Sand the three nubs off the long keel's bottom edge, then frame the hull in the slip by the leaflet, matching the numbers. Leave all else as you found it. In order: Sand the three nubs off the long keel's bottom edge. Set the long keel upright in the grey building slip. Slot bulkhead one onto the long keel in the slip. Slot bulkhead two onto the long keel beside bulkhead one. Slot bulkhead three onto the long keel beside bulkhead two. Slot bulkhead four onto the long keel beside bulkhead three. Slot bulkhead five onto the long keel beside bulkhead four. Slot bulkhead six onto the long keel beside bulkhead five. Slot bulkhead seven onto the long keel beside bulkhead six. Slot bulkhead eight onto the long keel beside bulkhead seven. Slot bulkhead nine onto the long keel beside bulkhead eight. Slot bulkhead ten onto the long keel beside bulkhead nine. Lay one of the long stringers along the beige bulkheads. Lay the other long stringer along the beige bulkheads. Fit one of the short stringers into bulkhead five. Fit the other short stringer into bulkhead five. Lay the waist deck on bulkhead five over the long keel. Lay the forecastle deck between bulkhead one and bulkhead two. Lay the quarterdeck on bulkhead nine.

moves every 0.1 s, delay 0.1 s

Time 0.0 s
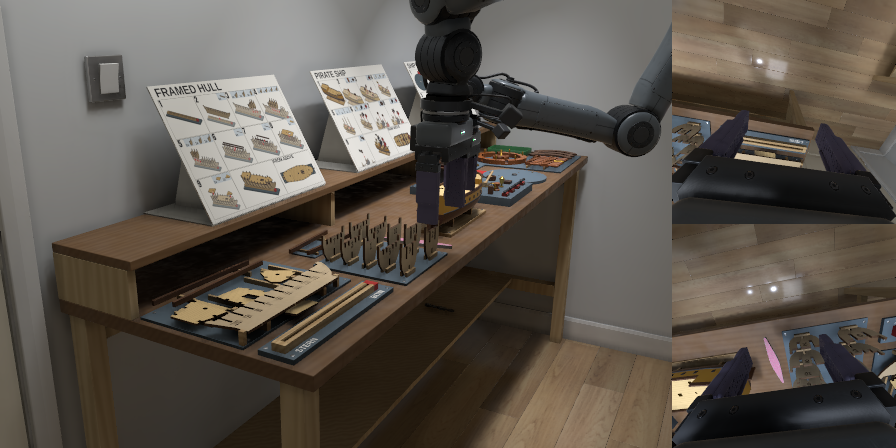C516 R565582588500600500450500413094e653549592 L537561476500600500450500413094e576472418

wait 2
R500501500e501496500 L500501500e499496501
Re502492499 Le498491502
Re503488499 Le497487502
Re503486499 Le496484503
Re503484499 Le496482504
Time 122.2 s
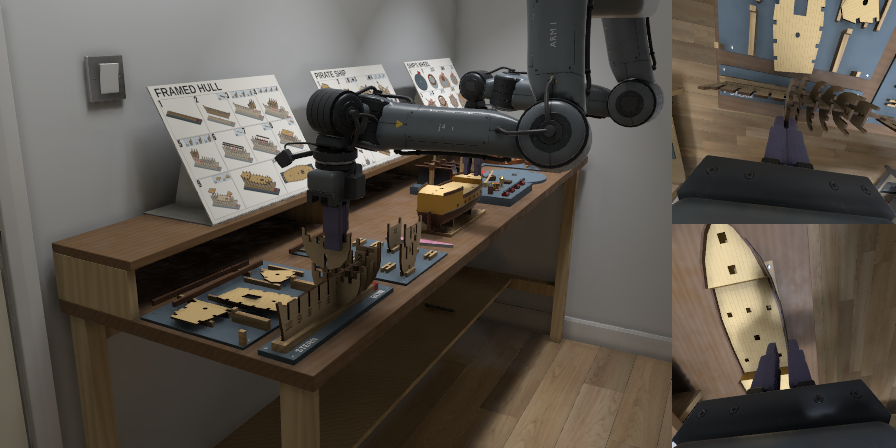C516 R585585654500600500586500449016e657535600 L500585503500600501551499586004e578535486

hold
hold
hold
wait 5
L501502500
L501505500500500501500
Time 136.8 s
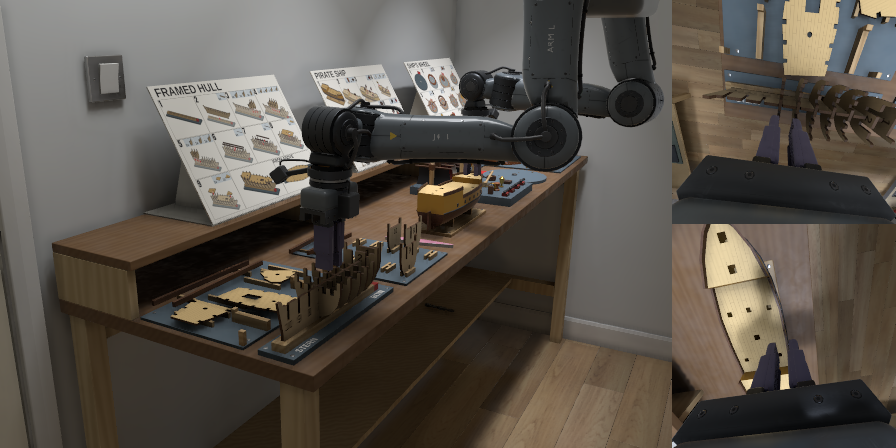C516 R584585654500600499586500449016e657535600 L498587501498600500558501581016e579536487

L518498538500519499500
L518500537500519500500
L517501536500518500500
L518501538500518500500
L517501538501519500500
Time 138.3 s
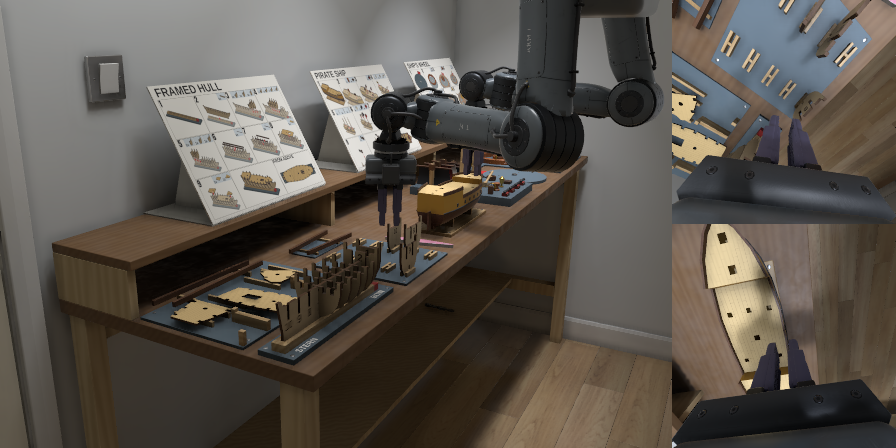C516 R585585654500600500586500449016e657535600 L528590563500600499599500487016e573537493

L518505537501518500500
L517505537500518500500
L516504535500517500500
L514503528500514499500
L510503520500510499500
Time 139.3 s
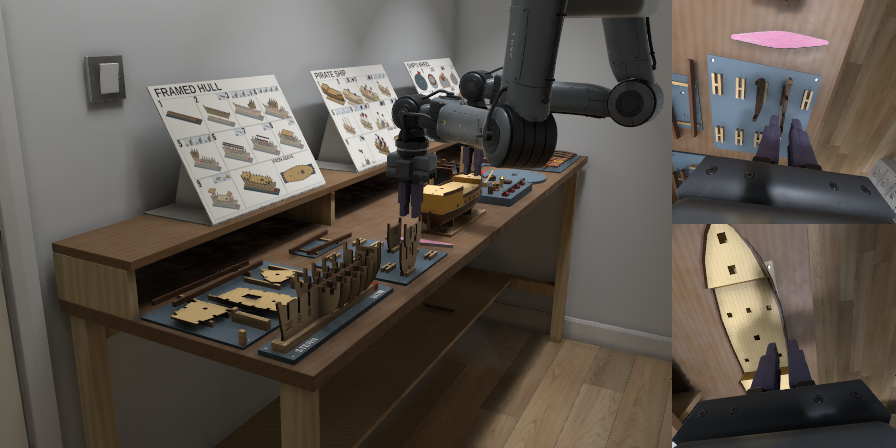C516 R585585654500600500586500449016e657535600 L539593587500600500586500448016e571538506

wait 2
L499510500
L499519500
L500522500
L500519500
L500511500
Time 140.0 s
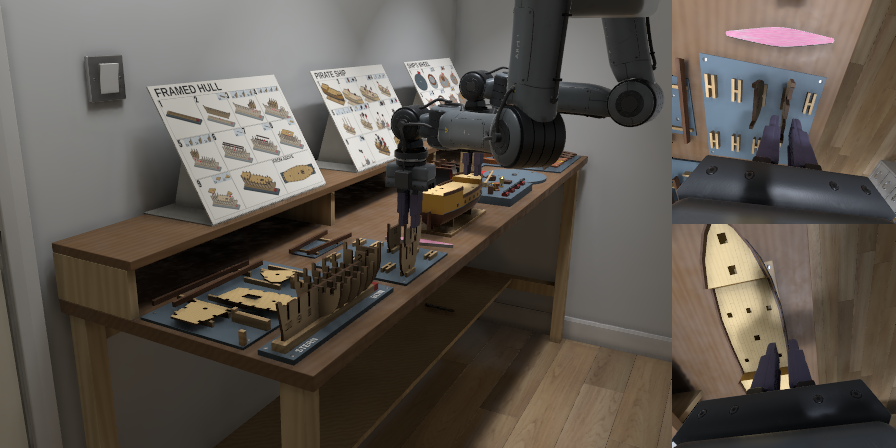C516 R585585654500600500586500449016e657535600 L539601587500600500586500448016e577538509

hold
hold
hold
L500500500500500500484
hold
hold
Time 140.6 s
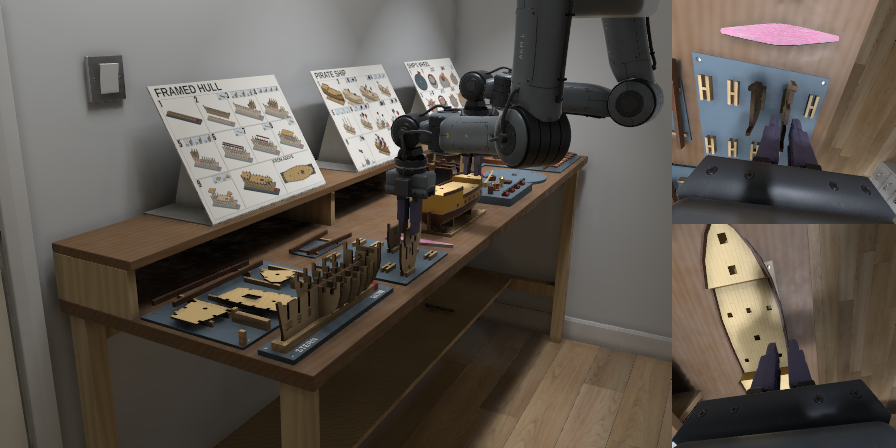C516 R585585654500600500586500449016e657535600 L539602587500600500586500448007e577538509

hold
hold
hold
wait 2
L499486498
L497473494500499500500
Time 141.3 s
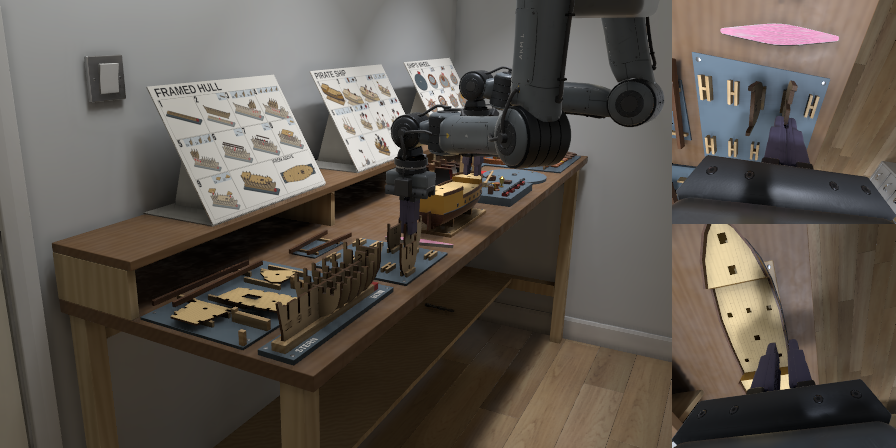C516 R585585654500600500586500449016e657535600 L539600587500600500586500448004e576538508

L490472481499492500500
L485478469499485500500
L482482463500481500500
L481483460500481500500
L481483459500481500500
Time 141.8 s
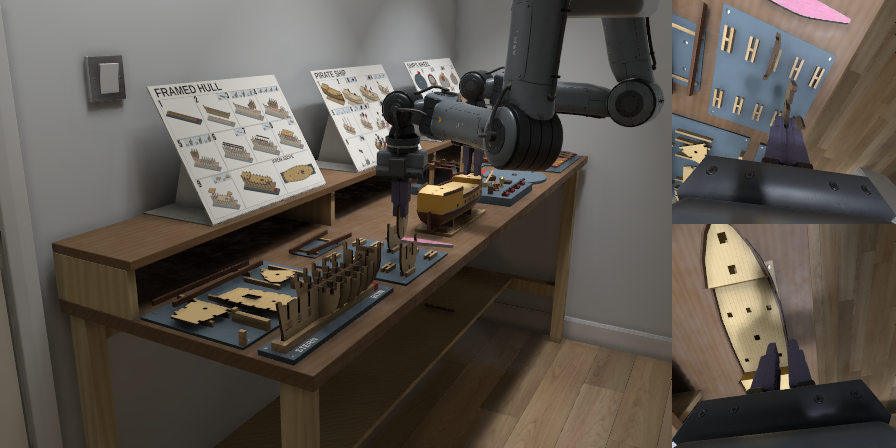C516 R585585654500600499586500449016e657535600 L531587571500600500596500473004e570537494

L480484459500481500500
L480484460499481500500
L480485460499481500500
L480485460500481500500
L481486459500482500500
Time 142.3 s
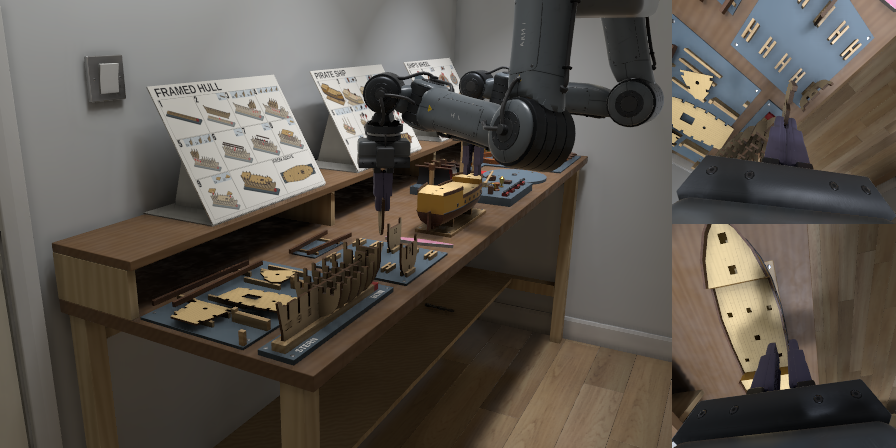C516 R585585654500600499586500449016e657535600 L519578546500600501599500513004e570534481

L480488459499482500500
L480490459499481500500
L480492459500481500500
L481494460500481500500
L481497461499481500500
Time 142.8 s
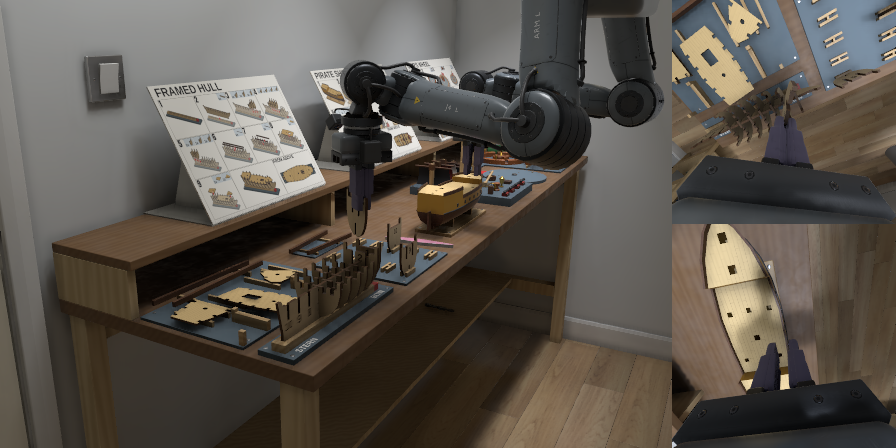C516 R585585654500600499586500449016e657535600 L508573523500600501588500548004e572531474

L480498460499481500500
L480499460500481500500e505502503
L481500460500482500500e506504508
L481501460499482500500e501503507
L480501460499482500500e499504510
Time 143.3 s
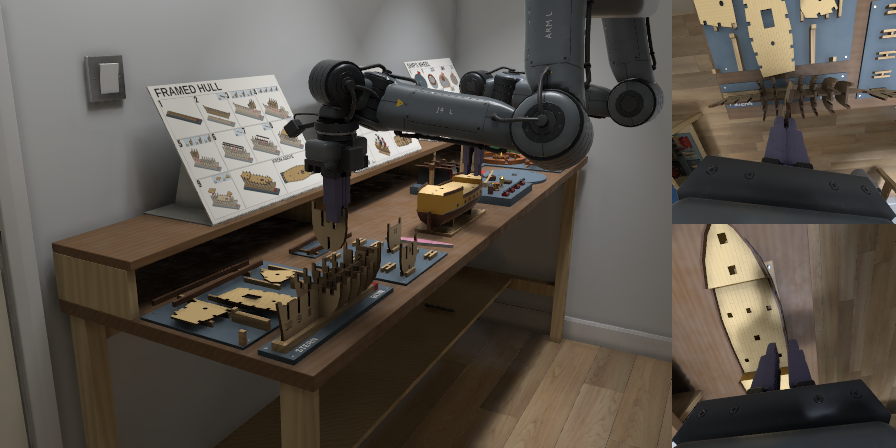C516 R585585654500600499586500449016e657535600 L498573503500600501568500573004e574532476

L483507465500483500500e499506514
L487516473500486500500
L492522484499492501500
L496523494
L500515499
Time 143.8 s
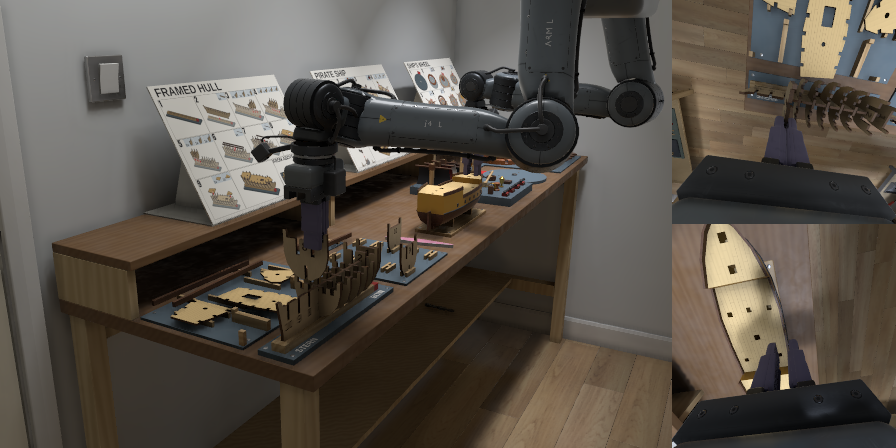C516 R585585654500600500586500449016e657535600 L492582491500600501551500586004e573535486

hold
hold
hold
hold
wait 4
L500504500502500502500
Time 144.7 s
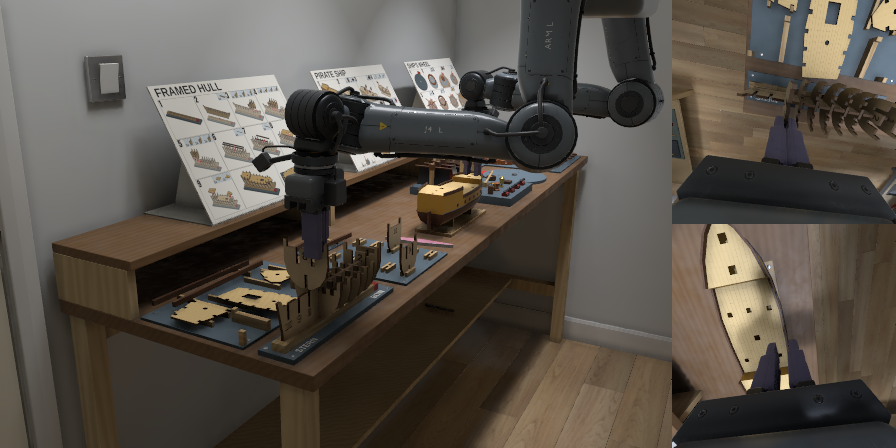C516 R585585654500600500586500449016e657535600 L492582490499600500552500586004e573536486

L501508499503500503500
L502512500
L501513499
L500512500
L500510500
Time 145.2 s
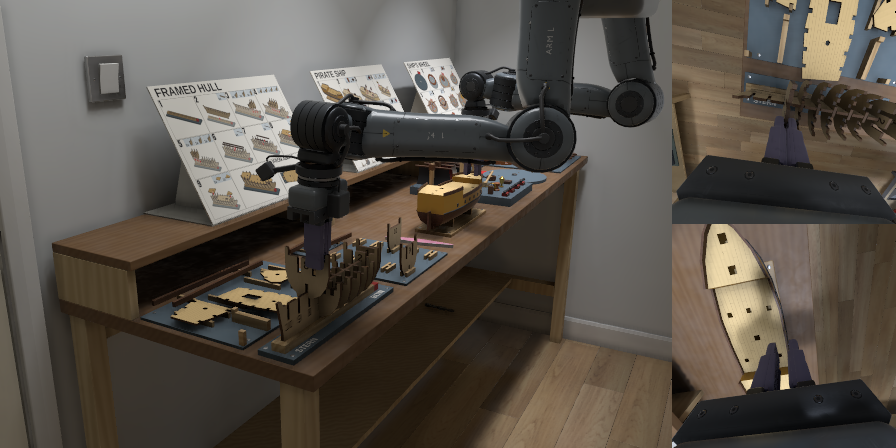C516 R585585654500600500586500449016e657535600 L492588490497600503552499586004e575538496

L500508500
L499508500
L499512500
L500515499
L500512500
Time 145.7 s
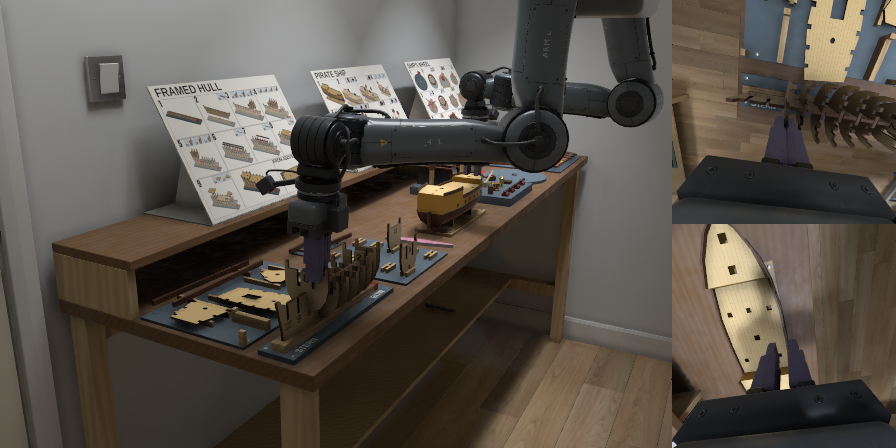C516 R585585654500600500586500449016e657535600 L492594490497600503552499586004e574538505

L500508500
hold
hold
L500501500500500501512
hold
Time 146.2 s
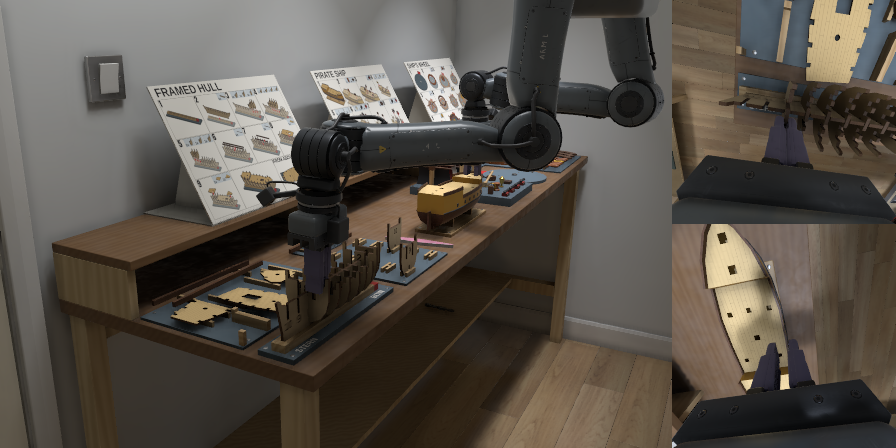C516 R585585654500600499586500449016e657535600 L492596490496600503552499586004e574539508

hold
hold
hold
hold
hold
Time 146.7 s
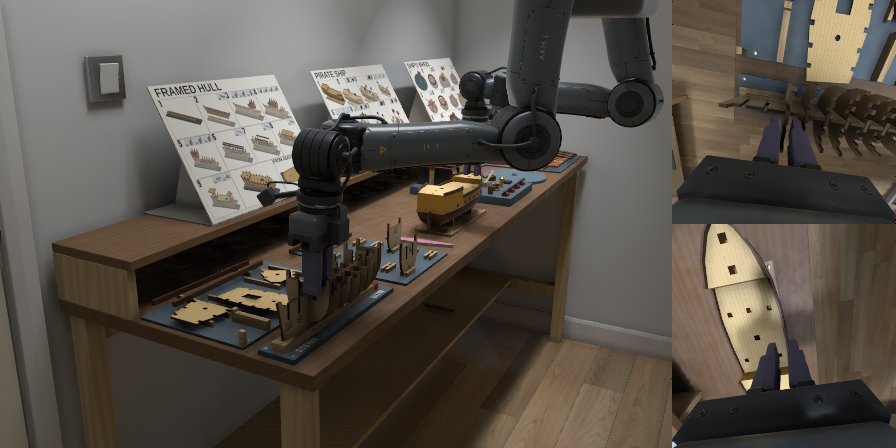C516 R585585654500600500586500449016e657535600 L492597490496600503552500586016e574539508

hold
hold
L500486499
L500472500
L503466505500503500500
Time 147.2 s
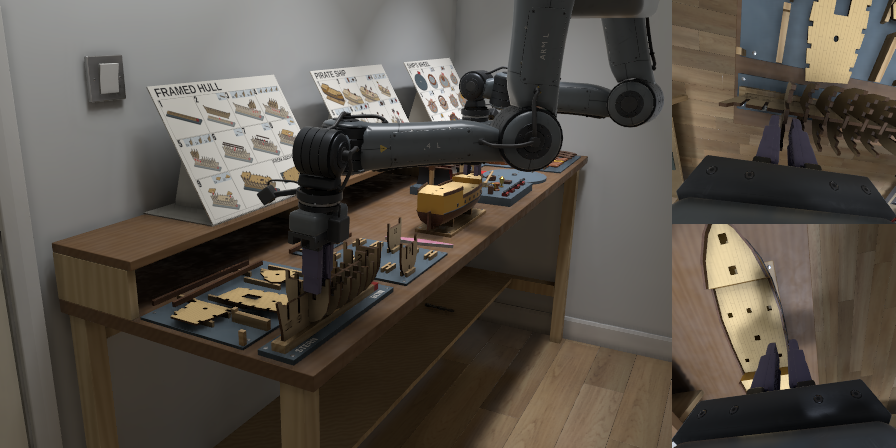C516 R585585654500600500586500449016e657535600 L492592490496600503552500586016e575538500

L508468513500507499500
L513480520500513499500
L515492524500517500500
L517498528500518500500
L517499527500519499500
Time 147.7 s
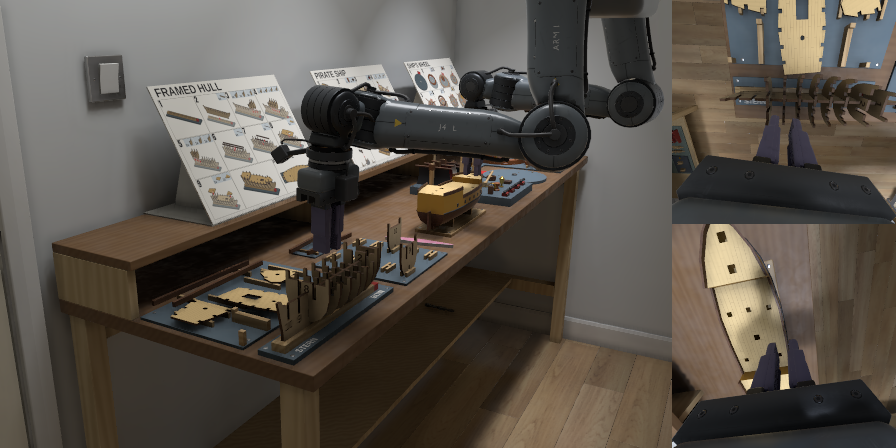C516 R585585654500600499586500449016e657535600 L498581500497600503569500573016e581536487

L517500527500519499500
L517500527500518500500
L517501528499518500500
L516502527499519500500
L516502527500519500500
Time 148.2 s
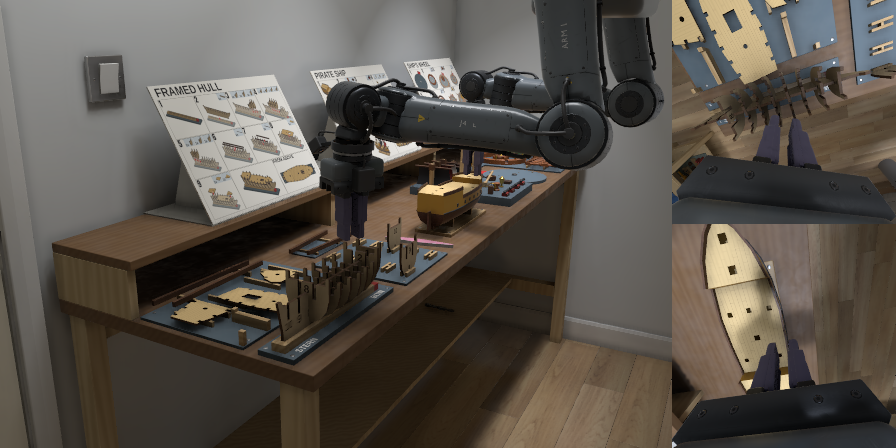C516 R585585654500600499586500449016e657535600 L507581515498600502590501544016e587534485

L517503527500518500500
L517504527500518500500
L517505527500519499500
L517506528500519499500
L517507528500518500500
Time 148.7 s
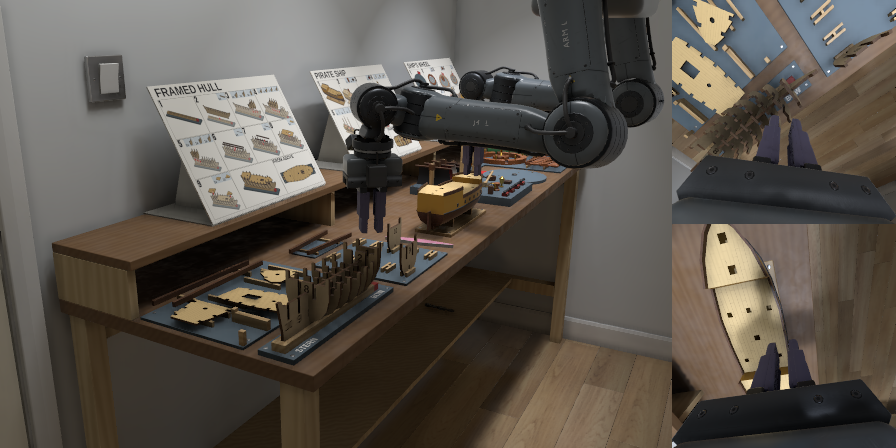C516 R585585654500600500586500449016e657535600 L518584532500600501600500505016e589534483

L517508527500518500500
L517509527500518500500
L517510528500519500500
L517511527499519500500
L517510527499518500500
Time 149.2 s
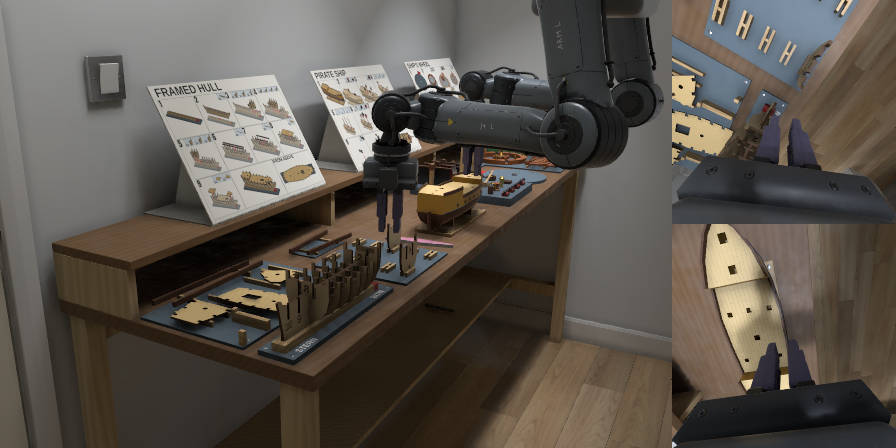C516 R585585654500600500586500449016e657535600 L526589545500600500596500473016e587534484

L516510526500517499500
L513508521500514499500
L509506515500510500500
L504503507500505500500
hold
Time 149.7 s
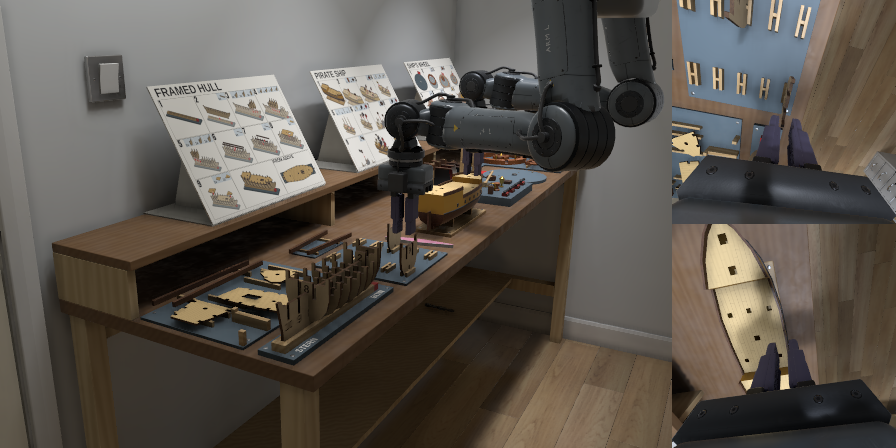C516 R585585654500600500586500449016e657535600 L533593557500600499586499449016e584535486

L500499500501500500500
hold
L500500500
hold
hold
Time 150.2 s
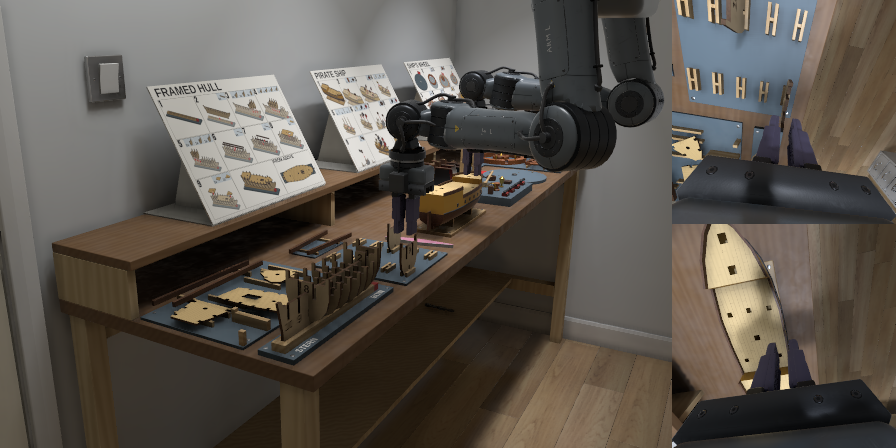C516 R585585654500600499586500449016e657535600 L533593557500600500586500449016e585535486

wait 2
L500511500
L500521501
L502524501
L500520500
L500512499
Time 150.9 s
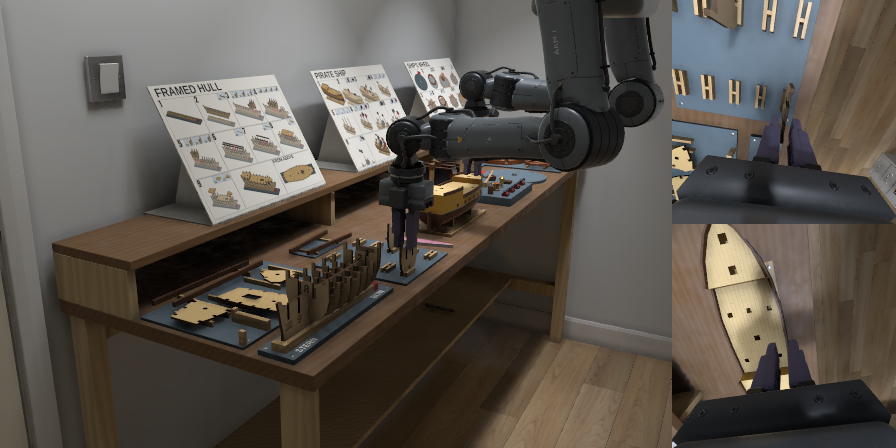C516 R585585654500600500586500449016e657535600 L533603557500600500586500449016e591536492

hold
hold
hold
L500500500500500500484
hold
hold
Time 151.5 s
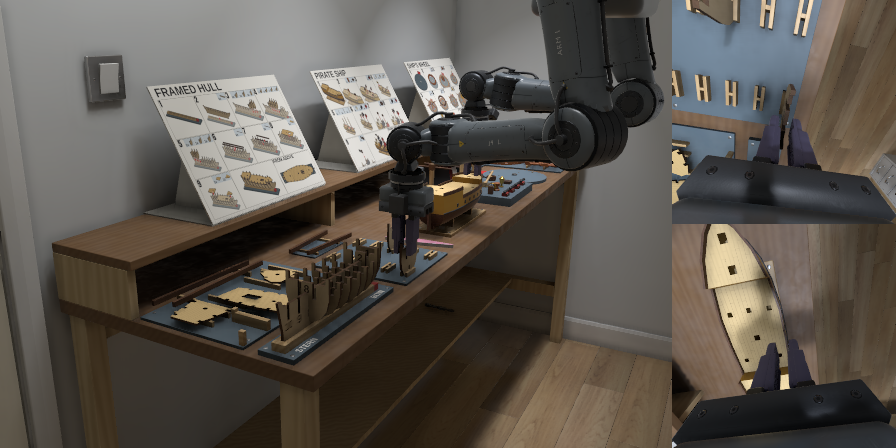C516 R585585654500600500586500449016e657535600 L534604557500600500586500449016e592536493

hold
hold
hold
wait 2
L499487499
L497474497500499500500
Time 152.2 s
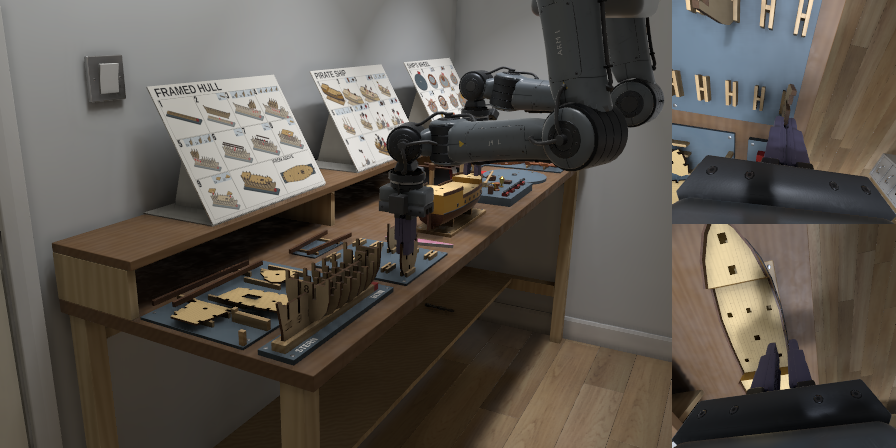C516 R585585654500600500586500449016e657535600 L533600556500600500586500449004e590536491

L492467489500494500500
L488465481500487500500
L485465475500484500500
L482468471500483500500
L480472468500482499500
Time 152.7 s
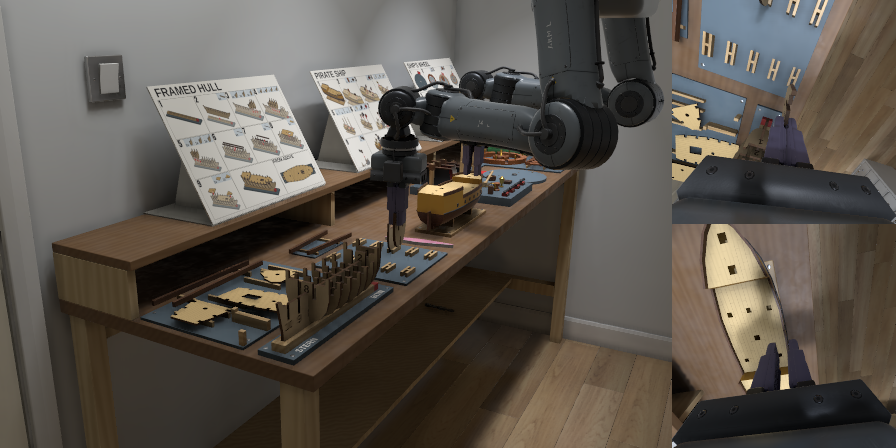C516 R585585654500600499586500449016e657535600 L525581544500600501596501473004e583533480

L479477466499482499500
L481484469499483500500
L484491474500483500500
L486495476500482500500
L485496475499482500500
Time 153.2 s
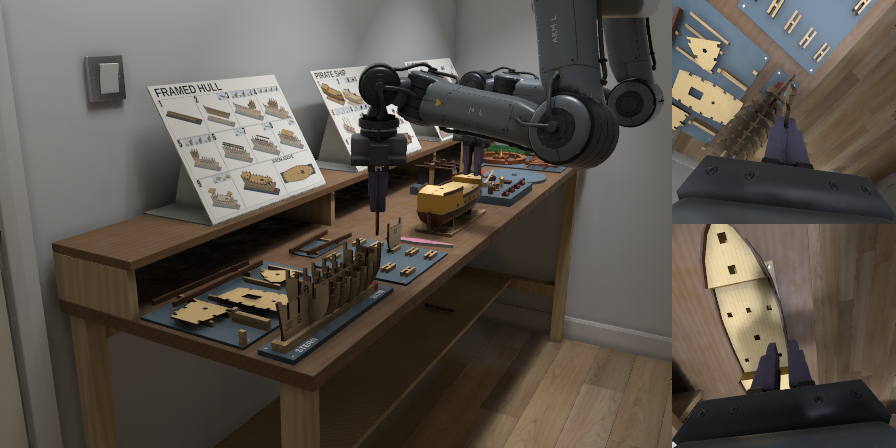C516 R585585654500600499586500449016e657535600 L517575530500600501600500504004e582532476

L483497474499483500500
L482499473500483500500
L483500472500482500500
L483500472499482501500e494499498
L482500472499483501500e492499498
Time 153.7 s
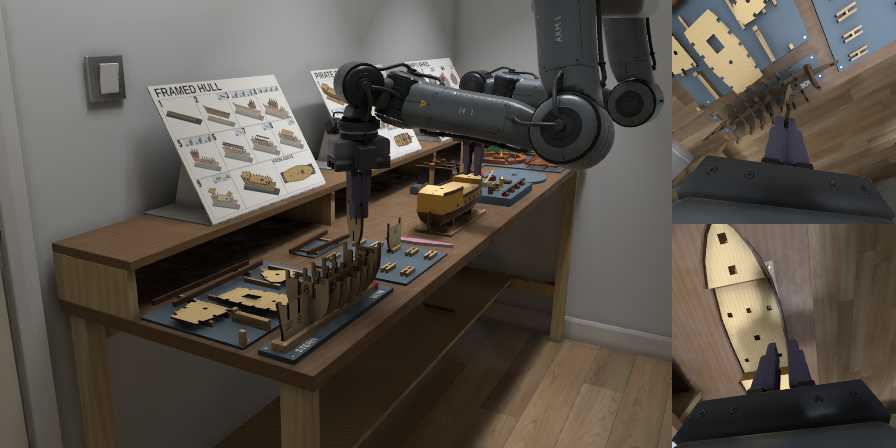C516 R585585654500600499586500449016e657535600 L507574514500600500593500537004e581532476

L482500472500483500500
L483500472500482500500
L483500472499482500500
L482500471499483500500
L482500472500483500500
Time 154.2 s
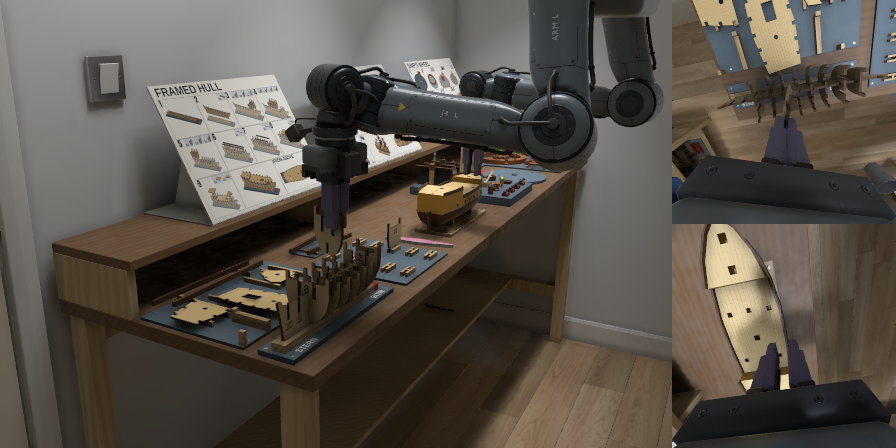C516 R585585654500600499586500449016e657535600 L496574497500600500573500568004e576532477

L483500473500483500500
L484502473500483500500e491503508
L486509477500485500500e494505514
L489517483499488500500
L493521489499494501500
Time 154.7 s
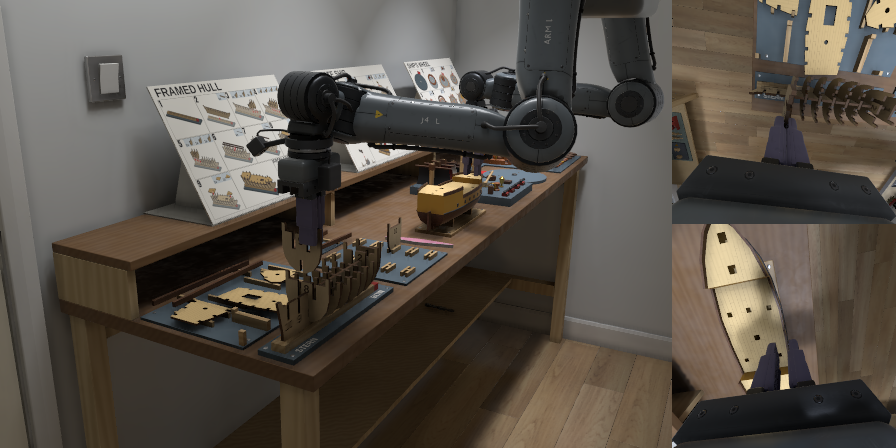C516 R585585654500600500586500449016e657535600 L489579485500600500552500586004e570534483

L497521495
L500513500500500500500
hold
hold
hold
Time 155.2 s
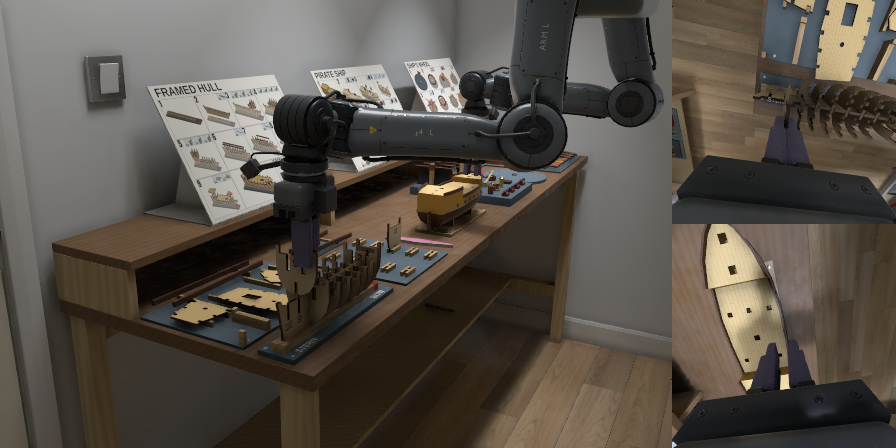C516 R585585654500600500586500449016e657535600 L489584484500600500551500586004e570536488

hold
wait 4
L500504500
L500509499
L500510500
L500509500
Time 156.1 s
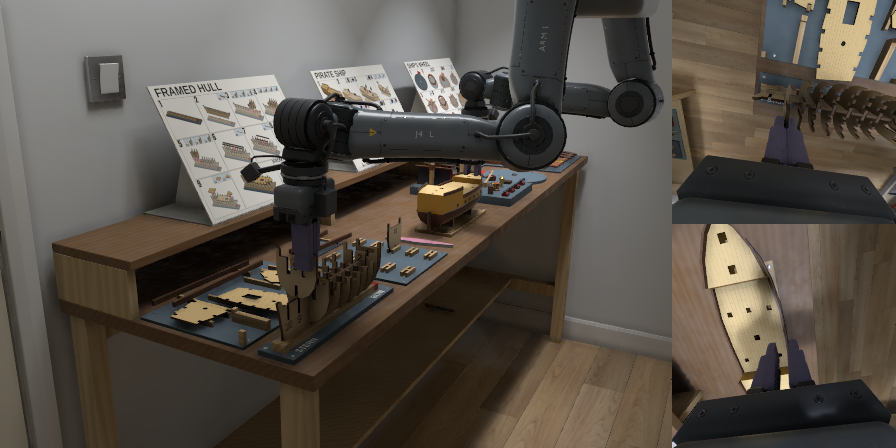C516 R585585654500600500586500449016e657535600 L489586484500600501551499586004e570537492

L500509500
L500509500
L500508500
L500509500
L500512500
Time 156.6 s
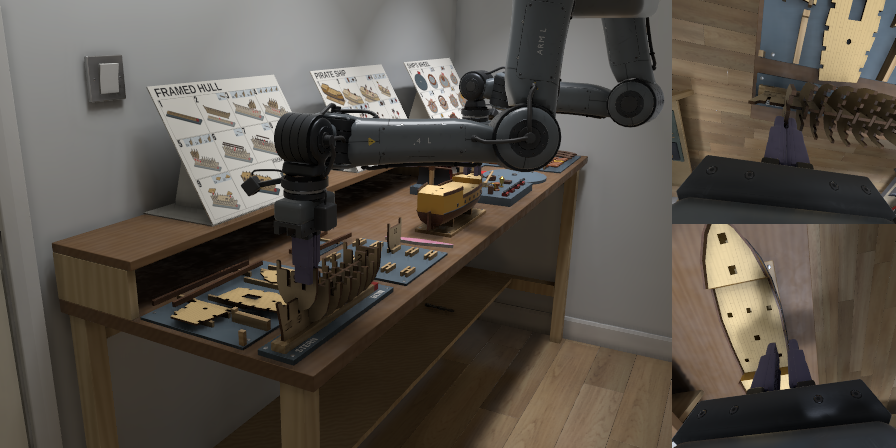C516 R585585654500600500586500449016e657535600 L489591484500600500551500586004e569537497

L500514500
L500512500
L500508500
L500504500
hold
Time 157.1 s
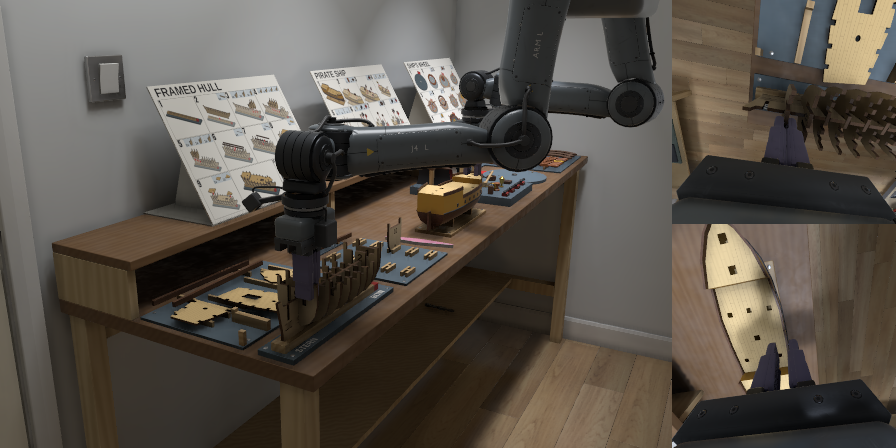C516 R585585654500600500586500449016e657535600 L488597484500600500551500586004e568538503

hold
hold
L500500500
hold
hold
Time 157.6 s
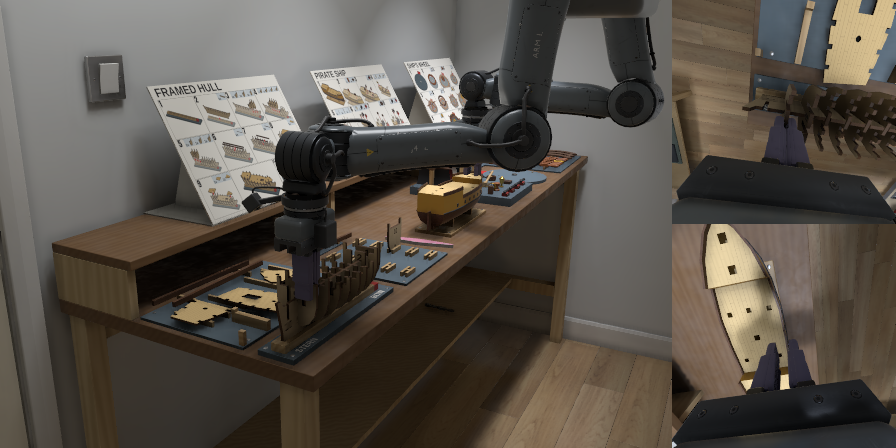C516 R585585654500600499586500449016e657535600 L488597484500600500551500586004e568538503

hold
L500500500500500500512
hold
hold
hold
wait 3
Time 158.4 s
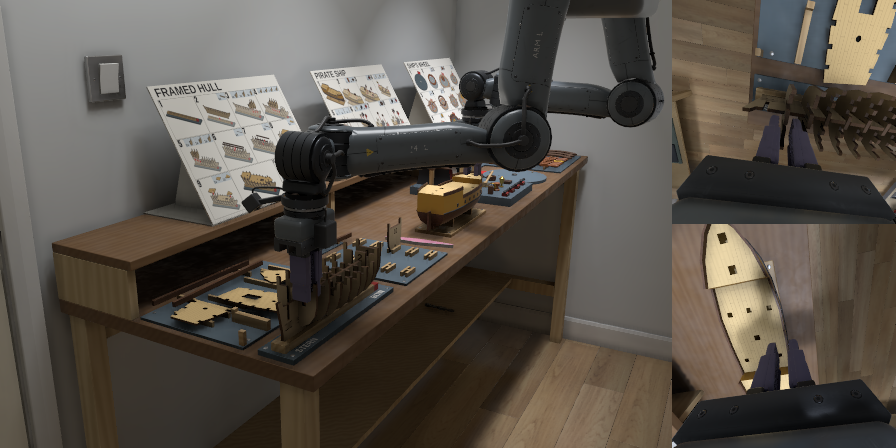C516 R585585654500600499586500449016e657535600 L488597484500600500551500586016e568538503

hold
hold
L500486499
L500472500
L503467507500503501500
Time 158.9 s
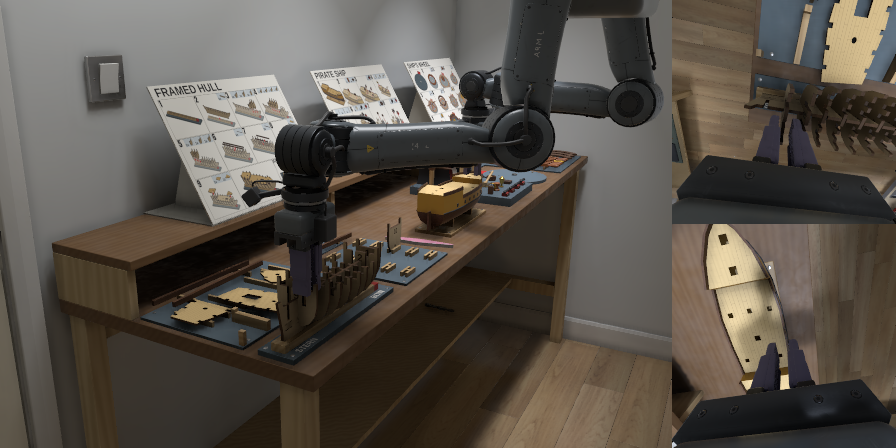C516 R585585654500600499586500449016e657535600 L488591484500600500551500586016e569537496

L507470519500508500500
L513484532500513499500
L516497540500517500500
L517504545501518500500
L517505545501519500500
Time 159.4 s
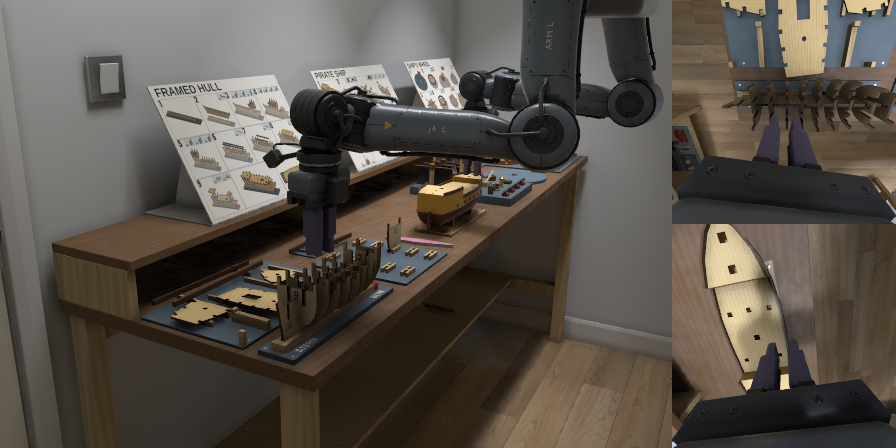C516 R585585654500600500586500449016e657535600 L496584504499600500574500568016e576536487

L516505545500519500500
L517505545500518500500
L517504545500518500500
L517505544500519500500
L516505544501519500500
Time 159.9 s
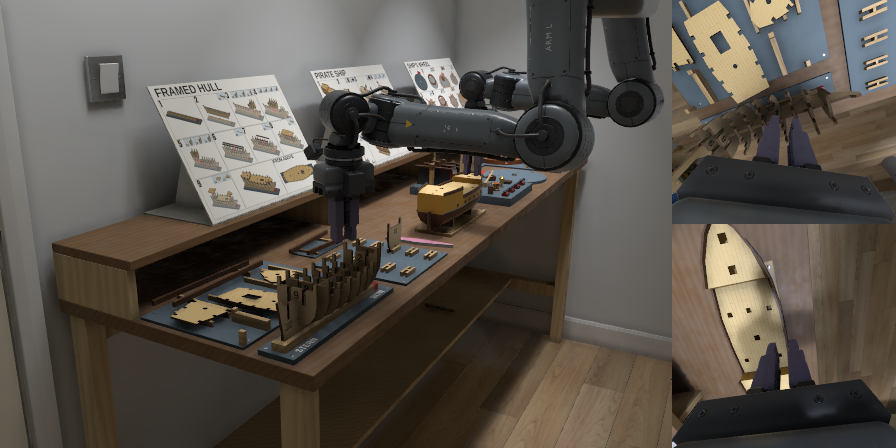C516 R585585654500600500586500449016e657535600 L505586527499600499592501540016e579536488

L517504545501518499500
L517504545500518500500
L516505545500519500500
L517505545501519500500
L517504545501518500500
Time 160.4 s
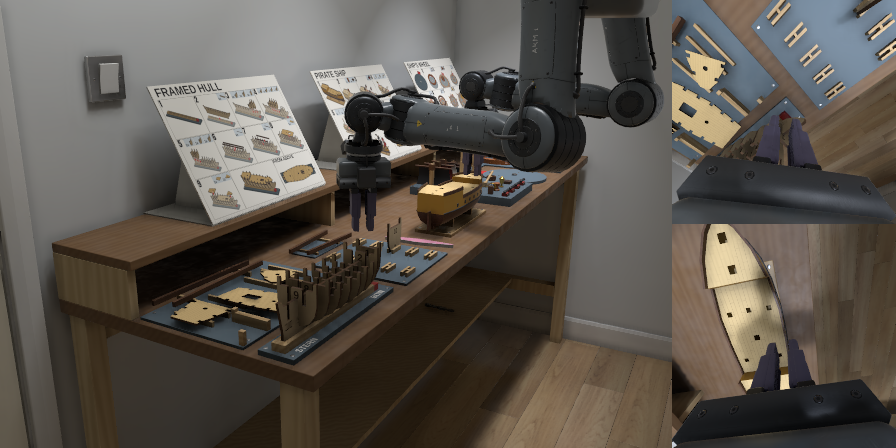C516 R584585654500600500586500449016e657535600 L514589552499600500600501505016e575537492

L517505544500518500500
L516505545500518500500
L517504545501518499500
L517504545501519499500
L516505544500519500500
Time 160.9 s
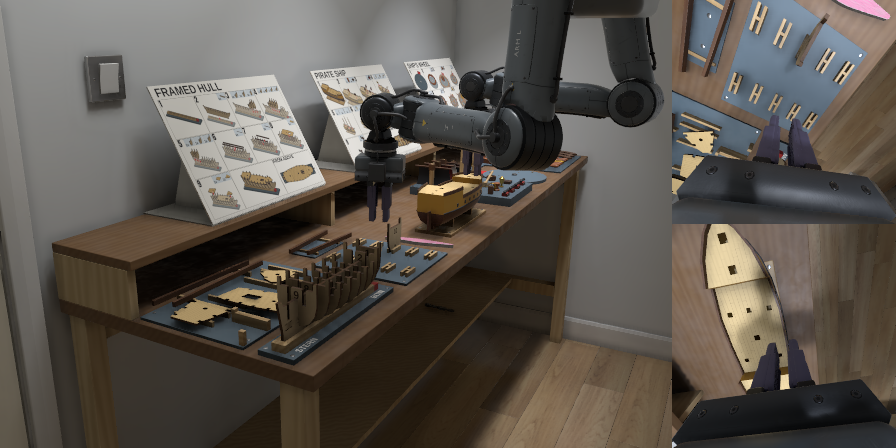C516 R585585654500600500586500449016e657535600 L523592577500600500595500470016e571538504

L516504542500517500500
L513503535501514500500
L509502524501510500500
L505501512500505500500
hold
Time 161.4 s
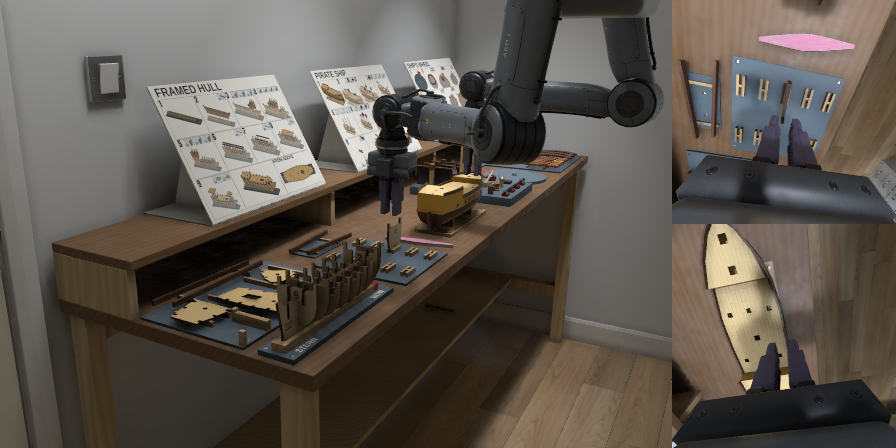C516 R585585654500600500586500449016e657535600 L529593593499600500586500449016e569538514

hold
hold
hold
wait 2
L499508500
L499516500501500499500
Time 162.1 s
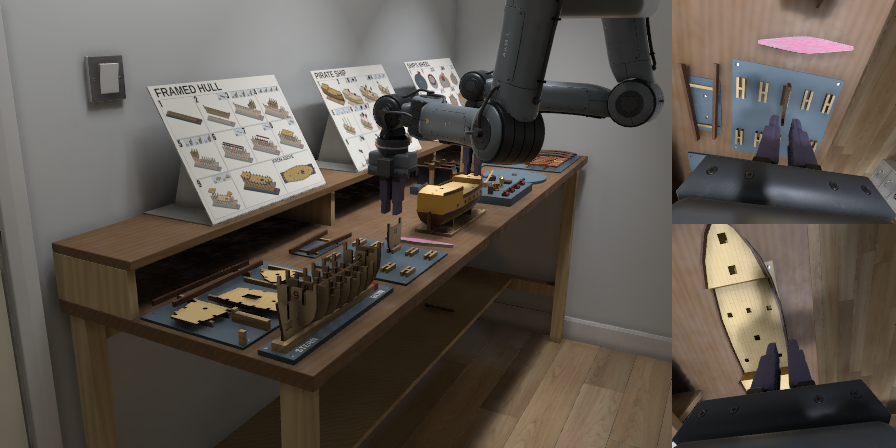C516 R584585654500600499586500449016e657535600 L529594593499600500586500449016e569538515

L500519500
L500518500
L499516500
L500514500
L500508500
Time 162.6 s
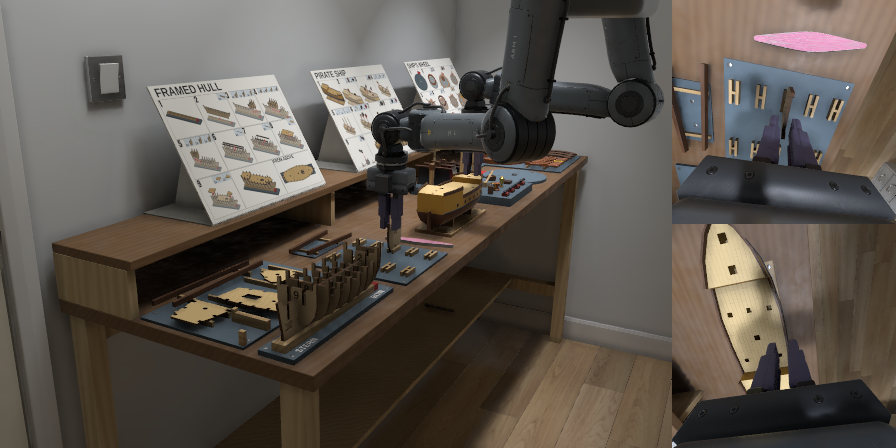C516 R585585654500600500586500449016e657535600 L529603593501600500586500449016e575538518

hold
hold
L500500500
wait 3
L501500500
hold
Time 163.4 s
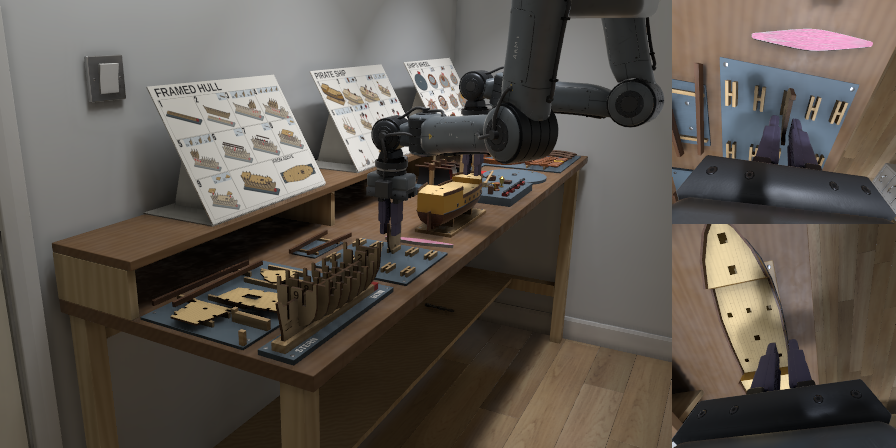C516 R585585654500600500586500449016e657535600 L529605593500600501586500449016e575538519

hold
hold
L500500500500500500484
hold
hold
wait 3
